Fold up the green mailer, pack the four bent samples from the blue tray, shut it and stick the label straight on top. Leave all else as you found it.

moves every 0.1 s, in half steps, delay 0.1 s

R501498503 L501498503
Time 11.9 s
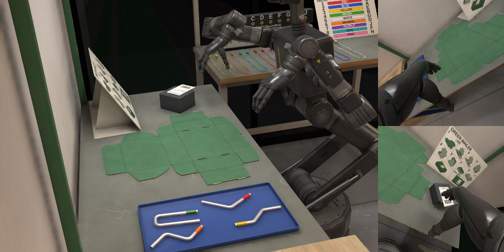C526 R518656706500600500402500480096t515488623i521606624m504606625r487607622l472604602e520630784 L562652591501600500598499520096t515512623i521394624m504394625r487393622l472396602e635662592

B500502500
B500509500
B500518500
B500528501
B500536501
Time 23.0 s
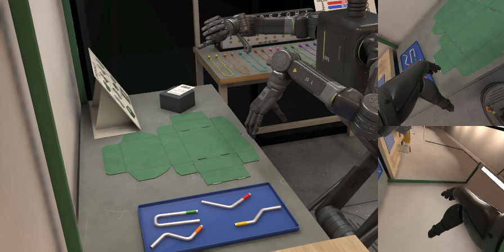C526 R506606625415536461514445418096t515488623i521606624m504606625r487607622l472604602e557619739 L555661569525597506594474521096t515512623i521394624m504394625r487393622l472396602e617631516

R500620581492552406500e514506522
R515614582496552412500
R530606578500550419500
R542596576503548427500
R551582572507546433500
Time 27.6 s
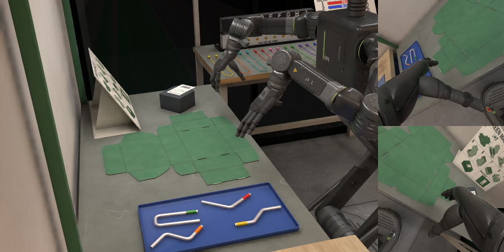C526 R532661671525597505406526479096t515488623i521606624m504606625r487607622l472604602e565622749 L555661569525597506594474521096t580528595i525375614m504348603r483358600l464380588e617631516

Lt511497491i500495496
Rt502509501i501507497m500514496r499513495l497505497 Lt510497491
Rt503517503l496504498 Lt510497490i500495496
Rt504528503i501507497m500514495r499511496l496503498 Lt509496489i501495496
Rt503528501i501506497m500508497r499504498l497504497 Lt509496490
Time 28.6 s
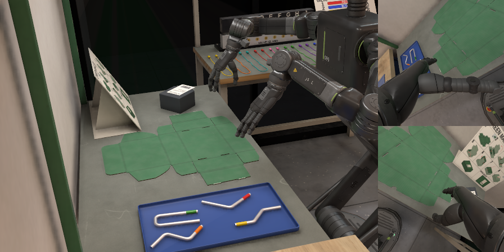C526 R532661671525597505406526479080t521528625i522617619m504628619r486621616l466614595e565622749 L555661569525597506594474521096t609516565i525366608m504348603r483358600l464380588e617631516

Rl498506494 Lt505496491i501496496
Lt504496491i501496495
Lt504496490
Lt504496489i500496495
R494500499t500501499 L496502500t503497493
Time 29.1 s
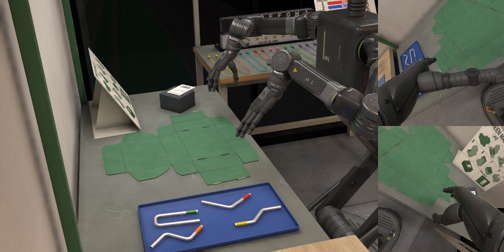C526 R532661671525597505406526479083t521528625i522620618m504631618r486621616l464620588e565622749 L555661569525597506594474521096t616509551i526364605m504348603r483358600l464379588e617631516

R459512494502498496500t500500499 L470518499501500498500t503496492
R417526489503498493500 L437536498t503495489i500496495
R392536486503498488500t500501500 L418546497500500496500t503494487
R387538483503498488500t500502499 L412548495499498497500
R387536483502498490500e461506432 L414546496501498498500i501496495
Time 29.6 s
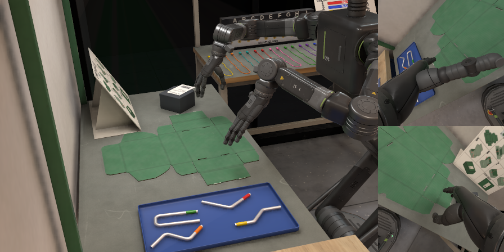C526 R516666669531595507408532478082t521529624i522620618m504631618r486621616l464621588e560624743 L543668568528596506593472521096t622500535i525362604m504348603r483358600l464379588e612634520

R388534484502500492500e461502423 L418546497501498498500t500500498
R390532485503500493500t500501500e461500412 L418546497i501496495
R393534484503498493500t500501500e463500399 L420544496500500500500
R412530486502498495500 L434538496500500500500i500496495
R438522491502500496500 L453528498
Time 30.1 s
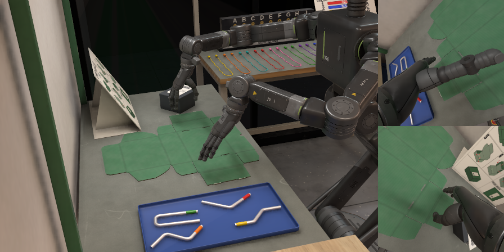C526 R489675665540591510412541478080t521531623i522620618m504631618r486621616l464621588e550625722 L522679568530595507592469522096t622499531i526361602m504348603r483358600l464379588e600637530

R470512497 L476518500i500496495
R491506500 L493508501
R502502501t500499500 L502502501
hold
hold
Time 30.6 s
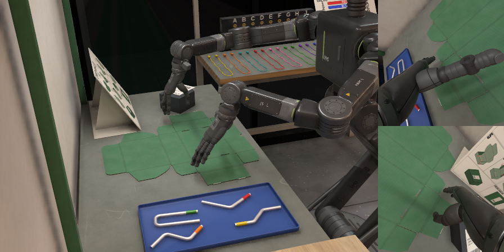C526 R483678665541591510412542478080t521531623i522620618m504631618r486621616l464621588e548625713 L518683567530595507593469522096t622499531i526360601m504348603r483358600l464379588e596639534

hold
R504520500 L504520502500498500500
R508542502 L507540503
R510554502 L509552504
R508548502498500499500 L507546503
R506538501 L505538502
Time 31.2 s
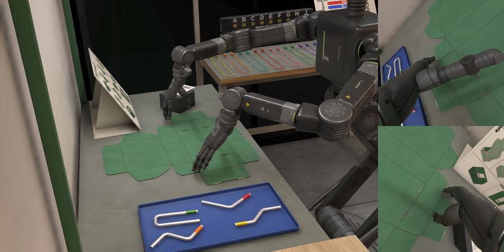C526 R484685665541591510412542478081t521530623i522620618m504631618r486621616l464621588e548629713 L518690568530595507592469523096t622499531i526359601m504348603r483358600l464379588e597642534

R505528498 L504528502
L503514503500500500500
R504510500m501502500
Rm503502500 Lm500502502
Rm504503499 Lm501503504
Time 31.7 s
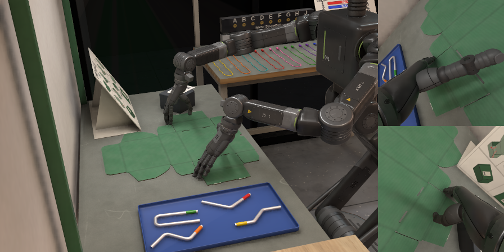C526 R484690664540591509411541478080t521530623i522620618m503631619r486621616l464621588e549632713 L519695568529595507593470523096t622499531i526359601m504347601r483358600l464379588e598644535

Rm505504498 Lm501504505
R510508498m505506497 L505502504m502504505
R520504496m505506496 L512500512m502505506
R533502495m503504497 L523500517m503505506
R546500497m501499499 L536498517m503507507
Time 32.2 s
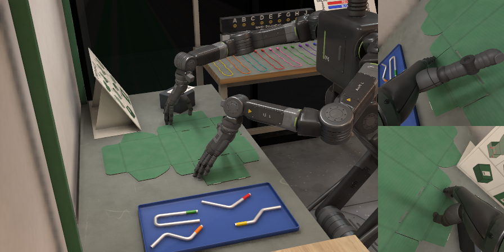C526 R485690664539592509411540479083t521530623i522620618m505636616r486621616l464621588e550632714 L519695569528596507593471524096t622499531i526359601m504347602r483358600l464379588e598645535

R556500502m499493504 L550498512m503503503e522498477
R566498506m498492505e512502545 L558500507m502499499
R567500507t500501500e515500544 L561500506m500498497
R567500507 L560500503502502496500m498497495
R567502507m500495503 L557498504m496496494
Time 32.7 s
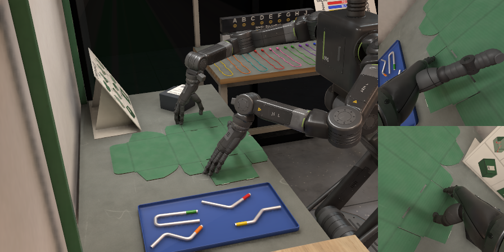C526 R497690664540591510411541478082t521530623i522620618m504634617r486621616l464621588e553633724 L530695571529595507593470523096t622499531i526359601m506345601r483358600l464379588e604645529

R567502507502502496500 L557500504m496496494
R569502507 L557500504m496496494
R569500507m500496502 L557498504m499496494
R567500507500500496500 L556498503501502498500m502496494r500500501
R567502507m500496502 L556498503i501496495m505496494
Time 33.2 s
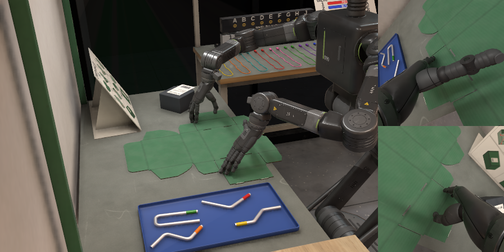C526 R513690666539591510411541479081t521531623i522620618m504633617r486621616l464621588e557634734 L543695572529595507593470522096t622499531i526359600m501342597r483358600l464379588e613645524

R565502508 L556500503i501496496m505499498
R565500508e514498526 L556498503i501497497m503501501
R552492506e509490519 L543488502i500501500m500503504r500500499
R528474506e503486512 L523472497i500502502m497501501r501498497
R505458504m500497502 L502458495i500500499m495498497r500500499
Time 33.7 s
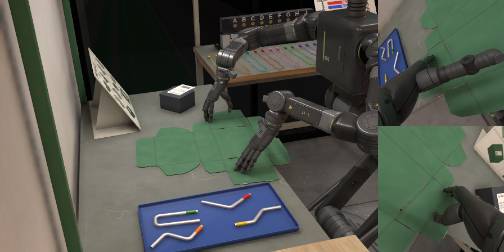C526 R527690667540591510411541479080t521531623i522620618m504631618r486621616l464621588e561634741 L556695573530595507593470522096t622499531i527357598m506343598r483358601l464379588e621645519

R491452505501502498500 L494454493m498497496r500501501
R492460503 L494460495m501498498
R497476501 L499476497m502501501
R502488501t500499500 L502490501m501502503
L502496501m500503504
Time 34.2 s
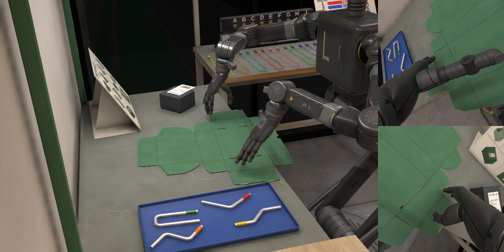C526 R527681668541591510412542480078t521531623i522620618m504628620r486621616l464621588e560631741 L556686572530595507593469522096t622499531i526360601m504344598r483358600l464379588e620641518

Lm500503503
Lm500501500
Lm500501500
R506500501 L495498498500502500500m500501501
R527504495500504500500 L462500483500506500500
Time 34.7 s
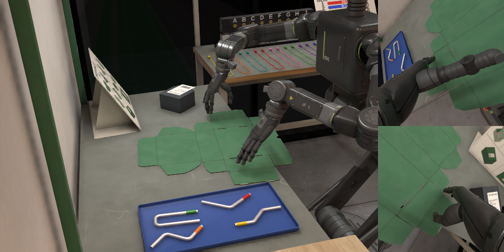C526 R527681668541591510412542480079t521530623i522620618m504628620r486621616l464621588e560631741 L556686572530595507593469522096t622499531i526360601m504347602r483358601l464379588e620641518

R547512489500508500500 L427504467499508502500
R544528490 L431528468499508502500
R527542495499504502500 L463552485
R514540498 L492554498
R507528499 L506534505e504508502
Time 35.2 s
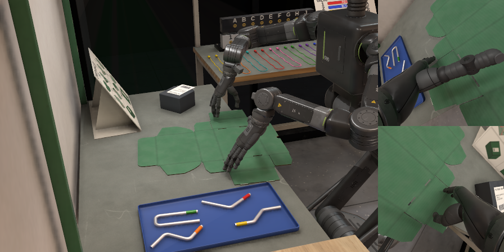C526 R534686666541591508411542483079t521530623i522620618m504628620r486621616l464621588e562634742 L544691566531595505593469517096t622499531i526360601m504348603r483358601l464379588e616643521

L517512510
R504506502 L525504513
L529504513501498498500m501503503
R502506501500500496500 L533502511i500497496m502505506
L536502508501496498500m502507508
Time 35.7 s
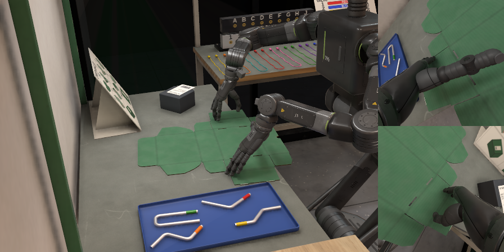C526 R535689666540592507410540484079t521530623i522620618m503628620r486621616l464621588e562635742 L547695569529595505594470517096t622499531i526359601m504346601r483358600l464379588e618644521

L539500507501496498500i500496495m502507508
L538502509499496497500m502509509
L535502510500496496500i500497496m500509509
L523502506i500498498m499509508
R502502501 L513500501m498508507
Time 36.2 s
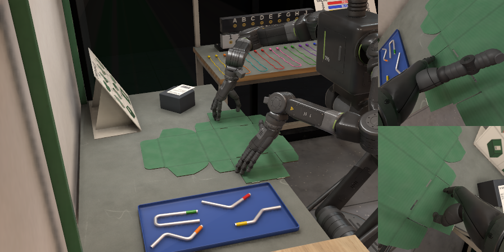C526 R535689666540592507410540484079t521530623i522620618m503628620r486621616l464621588e562635742 L555695570528596506594471521096t622499531i526358599m506348604r483358600l464379588e622644518

R502488501 L503486499m497506506
R502472501 L499468497i500501500m496503503
R500458500 L496454494m497500500
R502456501 L494450493m500495495
R502468501 L497464497i501497496m502495495
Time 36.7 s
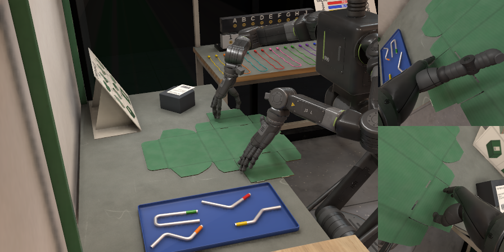C526 R535685666541591507411542484079t521530623i522620618m503628620r486621616l464621588e562634742 L556690570530595506593470521096t622499531i526359600m502353608r483358600l464379588e622642518

R502482501
L500494500m502499499
L500496500i500497496
hold
hold
